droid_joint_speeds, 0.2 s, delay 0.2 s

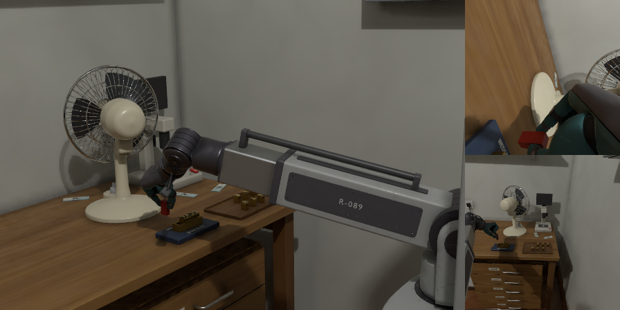R joints -18 102 96 -35 -63 2, 726 104 87, 16 -52 -84, 98 18 8, 0, tips 15 34 122, 16 63 122, 7 34 78, -8 30 71, -18 31 63. Torso joints 397. Camera -311 1101 557, 62 -75 -24, -78 -63 -3

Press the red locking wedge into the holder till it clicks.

[-0.03, -0.02, 0.025, -0.10, -0.32, 0.16, 1.00, 0.000, 0.000, 0.000, 0.000, 0.000, 0.000, 0.000, 0.000, 0.000, 0.000, 0.000, 0.000, 0.000, 0.000, 0.000, 0.000]
